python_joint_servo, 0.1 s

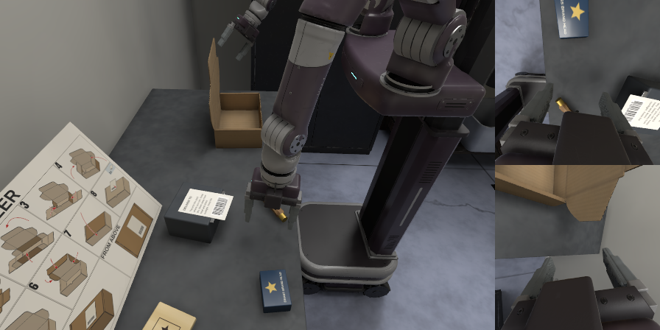R joints 31 35 24 98 -86 -35 -53, 526 -317 193, 60 30 -74, 67 31 67, 88. L joints 37 39 30 93 3 13 44, 376 422 87, 7 4 -100, 99 -13 6, 85. Torso joints 769. Base. Camera 406 834 604, 4 -75 -66, -100 -5 0
right.servo_j([0.536, 0.619, 0.414, 1.704, -1.496, -0.607, -0.925])
right.gripper.move(0.088)
left.servo_j([0.641, 0.687, 0.526, 1.631, 0.047, 0.220, 0.760])
left.gripper.move(0.085)
torso.move(0.769)
base.move(0.000, 0.000, 0.000)

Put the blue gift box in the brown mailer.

right.servo_j([0.535, 0.618, 0.417, 1.703, -1.490, -0.606, -0.930])
left.servo_j([0.750, 0.809, 0.458, 1.481, 0.001, 0.349, 0.817])
